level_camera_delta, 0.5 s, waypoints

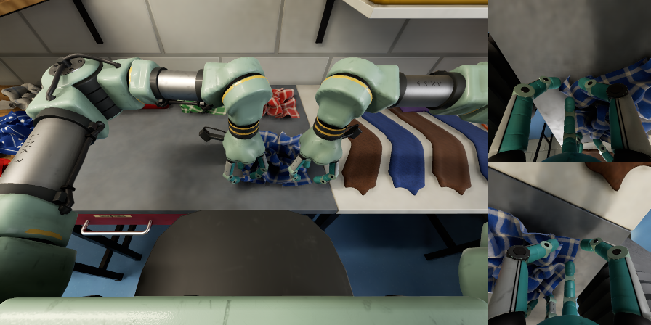R 168 397 277, 0 100 0, -14 0 -99, 40, tips 0 -28 147, 24 14 146, -25 14 146. L -2 396 278, -1 100 -1, -27 0 96, 33, tips 0 25 147, 22 -12 147, -21 -12 147. Base. Head 0 52. Camera 1207, 0 79 62, 100 0 0

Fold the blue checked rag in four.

R500515500501499500499t500499500i500500500m501499500 L501515499500500500499t500501500i500499500m499500500 B500501500
